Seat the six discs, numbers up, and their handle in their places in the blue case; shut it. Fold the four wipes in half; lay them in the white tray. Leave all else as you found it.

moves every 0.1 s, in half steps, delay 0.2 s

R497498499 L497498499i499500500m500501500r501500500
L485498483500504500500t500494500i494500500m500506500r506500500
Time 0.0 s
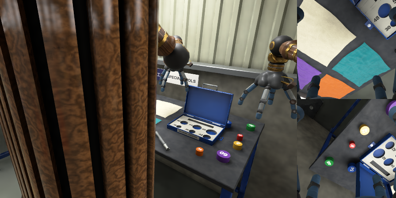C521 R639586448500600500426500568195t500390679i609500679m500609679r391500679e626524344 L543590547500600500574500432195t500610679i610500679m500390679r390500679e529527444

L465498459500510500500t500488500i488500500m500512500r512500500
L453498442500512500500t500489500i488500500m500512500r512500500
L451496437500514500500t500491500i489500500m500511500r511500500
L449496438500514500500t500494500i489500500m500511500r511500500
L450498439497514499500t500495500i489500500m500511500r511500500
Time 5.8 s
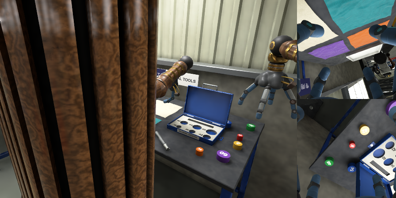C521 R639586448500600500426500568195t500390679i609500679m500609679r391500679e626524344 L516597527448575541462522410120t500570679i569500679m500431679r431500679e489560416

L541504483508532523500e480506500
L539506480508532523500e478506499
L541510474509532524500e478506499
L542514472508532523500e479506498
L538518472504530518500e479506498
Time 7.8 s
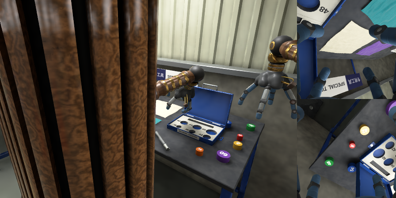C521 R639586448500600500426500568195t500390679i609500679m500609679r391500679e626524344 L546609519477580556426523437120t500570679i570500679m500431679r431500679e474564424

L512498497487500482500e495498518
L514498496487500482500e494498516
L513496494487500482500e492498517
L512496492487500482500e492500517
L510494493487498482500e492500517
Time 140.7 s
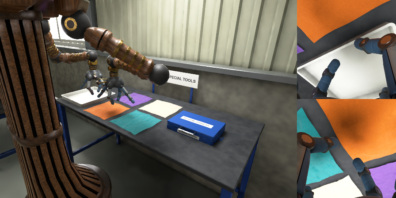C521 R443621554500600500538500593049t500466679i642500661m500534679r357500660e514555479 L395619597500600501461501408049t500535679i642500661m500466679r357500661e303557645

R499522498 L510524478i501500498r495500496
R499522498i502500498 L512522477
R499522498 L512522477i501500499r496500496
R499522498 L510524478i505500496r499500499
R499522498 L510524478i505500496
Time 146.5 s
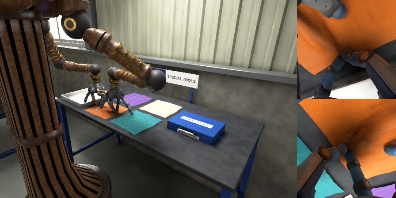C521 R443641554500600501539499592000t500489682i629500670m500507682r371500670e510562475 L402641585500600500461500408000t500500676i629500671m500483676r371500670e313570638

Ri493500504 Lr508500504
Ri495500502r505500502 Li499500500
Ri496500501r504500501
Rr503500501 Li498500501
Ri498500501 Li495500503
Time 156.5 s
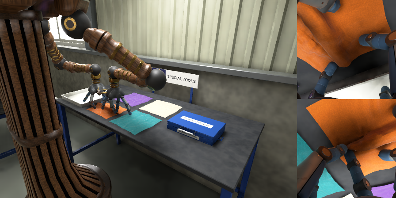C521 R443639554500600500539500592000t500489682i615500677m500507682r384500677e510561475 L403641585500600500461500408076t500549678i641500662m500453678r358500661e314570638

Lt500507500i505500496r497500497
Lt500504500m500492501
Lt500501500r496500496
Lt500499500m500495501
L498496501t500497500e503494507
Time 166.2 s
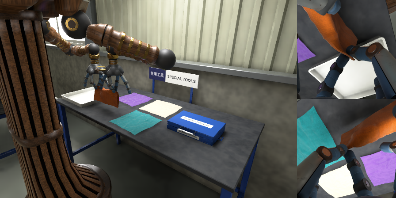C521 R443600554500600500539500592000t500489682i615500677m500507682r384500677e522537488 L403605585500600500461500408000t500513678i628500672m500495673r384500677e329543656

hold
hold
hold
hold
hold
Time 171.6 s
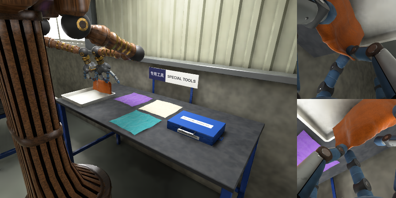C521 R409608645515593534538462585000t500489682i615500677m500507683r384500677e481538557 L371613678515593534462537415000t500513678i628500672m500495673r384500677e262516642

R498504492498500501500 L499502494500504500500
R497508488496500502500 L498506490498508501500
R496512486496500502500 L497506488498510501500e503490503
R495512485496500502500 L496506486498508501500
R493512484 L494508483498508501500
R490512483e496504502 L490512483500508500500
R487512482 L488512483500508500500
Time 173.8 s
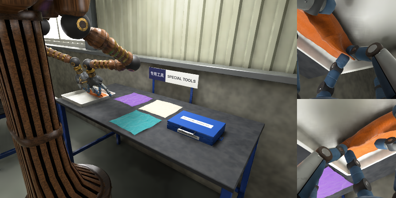C521 R394632624514594531538466586000t500489682i615500677m500507683r384500677e475553552 L358634660519594528448534422000t500513678i628500672m500495673r384500677e250523630

R488512483 L490510483
R489510485 L491508484
R493506490 L493504490
hold
hold
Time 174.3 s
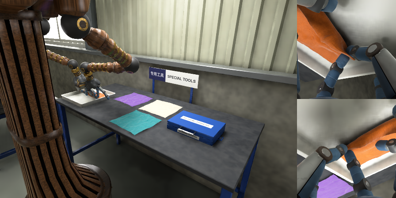C521 R390637620514594531538466586000t500489682i615500677m500507683r384500677e473557551 L354638655519594528448534422000t500513678i628500672m500495673r384500677e248526626

hold
Rt500528480i503500498m500460471r497500499 Lt500480486i503500498m500521484r497500499
R498498496t500508492i515500492m500483486r486500493 Lt500494494i509500493m500504495r486500492
Rt500489496i522500488m500513497r483500491 Lt500511500i515500488m500483504r479500487
Rt500482499i520500488m500523499r479500487 Lt500517501i514500489m500476506r475500484
Rt500479500i516500488m500527498r484500489 Lt500518503m500473508r482500487
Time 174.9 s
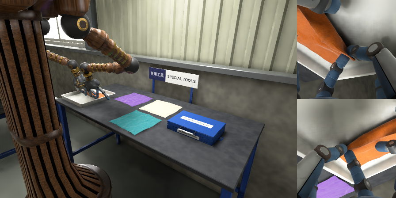C521 R390637620514594531538466586000t500488680i624500673m500507681r376500673e472557551 L354638655519594528448534422000t500513677i631500670m500495672r377500673e248526625

R501498497t500489501i510500492m500517500r488500490 Lt500509502i509500493m500486504r490500492
Ri510500491m500506500r493500494 Lm500495501
Rt500501500i505500496 Li503500497r495500496
Ri502500498m500499500r495500496 L498498496m500501500
R498498496i501500499r498500498
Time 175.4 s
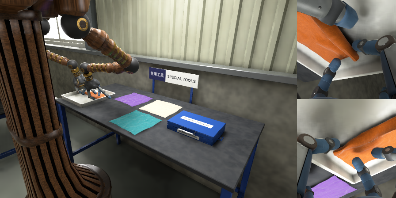C521 R390637620514594531538466586042t500469679i643500660m500531679r358500661e472557551 L354638655519594528448534422040t500529679i644500659m500469679r358500661e248526625

Lr499500499
Rr499500499 L498500496
R500498496r497500497
Rr497500497
R497498493 L497498493t500502501
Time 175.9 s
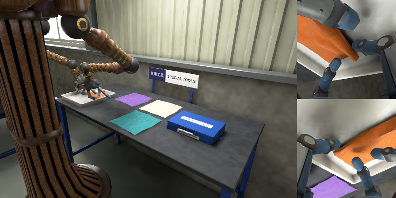C521 R389637619514594531538466586040t500470679i646500657m500530679r356500660e472557551 L354638655519594528448534422039t500529678i646500657m500470679r354500657e247526625

R492498488r497500497 L492498488
R491498484 L489498485
R493498484e495498504 L487498486
R493498484 L487498486
R491498484 L490498487t500502501
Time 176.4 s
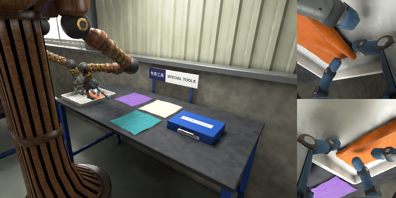C521 R388637617514594531538466586040t500470679i646500657m500530679r357500660e472558551 L352638653519594528448534422039t500529679i646500657m500470679r354500657e246526623

R490500483 L490498487
R491498484 L489498485
R493494485 L490494487
R497484488 L491486491e497482503
R498478490 L495478494t500500499e499476507
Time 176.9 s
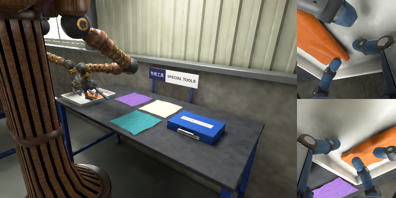C521 R386637613514594532538466586040t500470679i646500657m500530679r357500660e471558551 L349638650519594528448534422041t500530679i646500657m500470679r354500657e243525620

R498476492 L495476494t500499499e500478504
R498476492 L493476494e496480500
R498478492 L495476494t500499500e495482498
R499466494 L497464497e495470502
R504448498e507476515 L500442504e498454510
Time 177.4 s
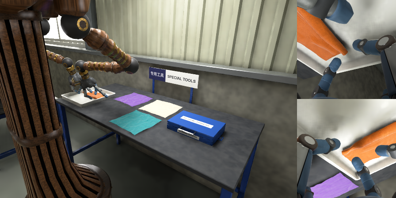C521 R385631611514594532538466586040t500470679i646500657m500530679r357500660e472557551 L347633648519594528448534422040t500530679i646500657m500470679r354500657e241520620

R509436500e509470516 L503428507
R512430501e510470513 L503424507
R507446501e505478511 L502442504
R502476499 L500472500
hold
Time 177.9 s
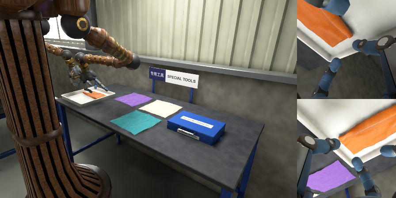C521 R387616612514594532538466586040t500470679i646500657m500530679r357500660e475551554 L347616650519594528448534422040t500530679i646500657m500470679r354500657e240507621

hold
R501498497
hold
L501498497
hold
hold
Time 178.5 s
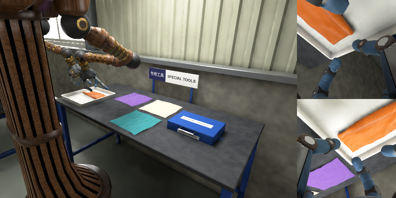C521 R387615612514594531538466586040t500470679i646500657m500530679r357500660e475550554 L347614650519594528448534422040t500530679i646500657m500470679r354500657e240504621

R536502497496500502500t500499500m500501500 L535502495497500503500t500501500m500499500
R573504495493500503500 L572504493494500505500
R591506496493502503500e565490455 L592504493494500505500
R587506498493502503500e560486457 L591504491494500505500
R582504496493502503500e554488455 L586504491494498505500
R580502496493500503500e552488454 L582504491493498503500
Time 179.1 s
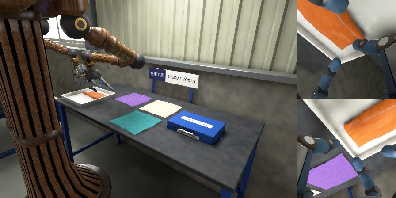C521 R396615611513595528539469587042t500469679i646500657m500530679r357500660e485549547 L357615650517595525447531421041t500531679i646500657m500470679r354500657e251510634

R582504496493500503500e547488454 L582504491493500503500
R583504495493502503500e545486455 L584504492494500505500
R584504497493502503500 L587504493495500504500
R584504497491502504500 L587504493495500502500
R582504497491502504500 L584504492493500503500e595518535
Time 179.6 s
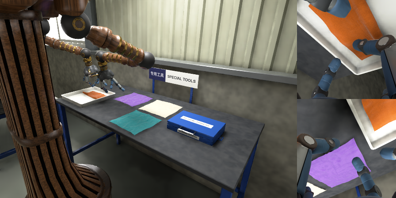C521 R421617611509597521541477588042t500469679i646500657m500531679r357500660e499546534 L382617648512598518446522418042t500531679i646500657m500469679r354500657e276519650

R582504497492500502500 L583504493494500505500
R582504496492500502500 L584504492495500502500
R582506496493502503500e527484463 L584504492495498503500
R582504496493502503500e524484467 L583504493493498503500
R584504497493502503500e522486470 L584504492493500503500
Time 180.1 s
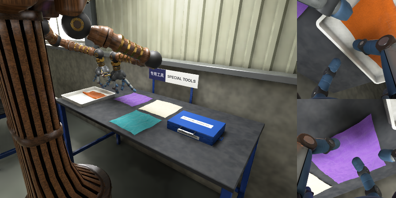C521 R442619610506599514541485590042t500469679i646500657m500531679r357500660e508543523 L403619647508599513446515417042t500531679i646500657m500469679r354500657e301525659

R584504497493502503500e519488474 L584504492495500502500
R582504497495500502500e516488477 L584504492495500504500
R582504496495500502500e513488481 L584504492494500505500
R583504495493502503500e510490484 L584504492493500503500
R582504496493502503500e508490490 L583504493495498502500
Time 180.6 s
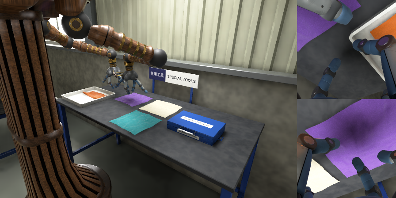C521 R467621610503600506543493590042t500469679i646500657m500531679r357500660e514539514 L429621645503600506446506416042t500531679i646500657m500469679r354500657e327528662

R575508496492500502500e506490495 L577506495495498502500
R547516498496500500500 L548516495
R514526498 L514528498
R497532497 L497532497
R495532498 L494532501e504514494
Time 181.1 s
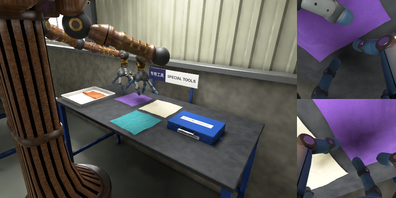C521 R487624609500600500544500590042t500469679i646500657m500531679r357500660e517537510 L449624644499600499447499415042t500531679i646500657m500469679r354500657e348531660

R497532499 L497532499
R500530500 L499530498
R499520498 L499520498
hold
hold
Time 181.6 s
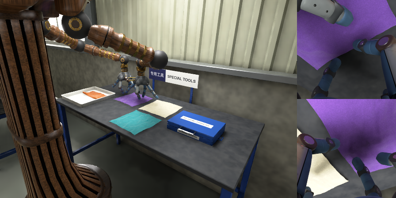C521 R487633609500600500544500590042t500469679i646500657m500531679r357500660e514541511 L449633644500600500447499415042t500531679i646500657m500469679r354500657e349535658

hold
hold
hold
R498498501
R496498502
hold
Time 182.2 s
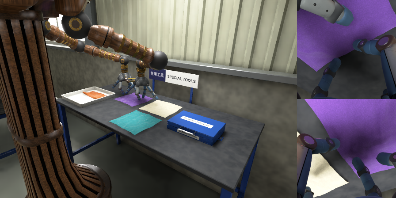C521 R487634609500600500544500590042t500469679i646500657m500531679r357500660e514542510 L449634644500600500447500415042t500531679i646500657m500469679r354500657e349536658

hold
hold
R499510498 L499508498
R499522498e494506507 L499520498
R499526498 L498526496
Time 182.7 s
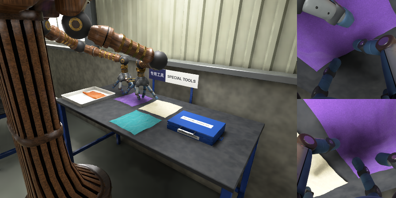C521 R486634610500600500544500590042t500469679i646500657m500531679r357500660e514542511 L449634644500600500447500415042t500531679i646500657m500469679r354500657e349536658

R499522498 L499524498
R498516496 L499516498
R498510496 L499508498
R499506498 L499504498
R499504498 L499506498
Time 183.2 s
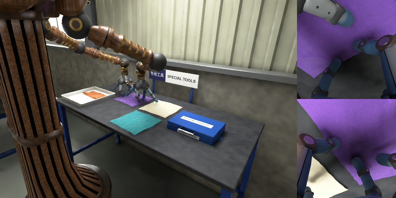C521 R486640609500600500544500590042t500469679i646500657m500531679r357500660e513544511 L449640644500600500447500415042t500531679i646500657m500469679r354500657e349539656

R499504498 L499506498
R499506498 L499506498
hold
hold
hold
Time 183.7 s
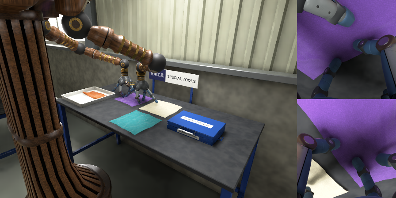C521 R486641609500600500544500590042t500469679i646500657m500531679r357500660e512545511 L449641644500600500447500415041t500531679i646500657m500470679r354500657e350540656

Rt500504500m500495500r497500498 Lt500495500m500505500
hold
Rt500502500 Lt500494500
Rm500498499 Lt500495500m500501500
Rt500510495i497500503m500485493r502500502 Lt500495500
Rt500520490i493500506m500472485r507500506 Lt500494500
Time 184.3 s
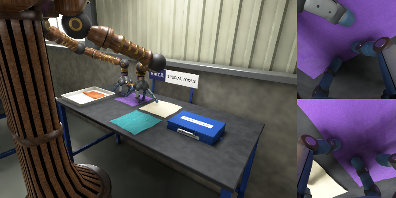C521 R486641610500600500544500590038t500471679i646500657m500529679r355500658e512545511 L449641644500600500447501415034t500525679i646500657m500472679r354500657e350540656

Rt500525486i493500506m500466478 Lt500494499
Ri492500506m500477484r508500506 Lt500494499m500501499
Rt500486509i505500495m500518512r495500495 Lt500494499
Rt500489509i507500494m500516513r493500494 Lt500496500
Rt500493508m500514512 Lt500496500
